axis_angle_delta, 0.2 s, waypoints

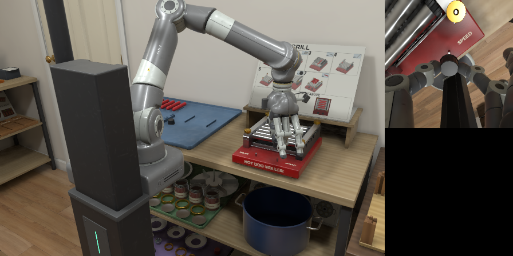R 396 -308 124, -1 1 -100, -66 -76 0, 25, tips 0 -24 175, 30 95 176, 0 23 177, -30 103 173. Base. Camera -592 -725 620, 72 58 -39, 61 -79 -5

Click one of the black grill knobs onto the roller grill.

position: 0.0 -0.1 -1.6; rotation: -0.87 -0.12 -0.49 0.1; gripper: 1.0; thumb: 0.0 2.3 -0.9; index: 0.0 0.0 0.0; middle: 0.0 -3.5 -1.7; ring: 0.0 0.5 -0.4
base: 0.0 0.0 0.0
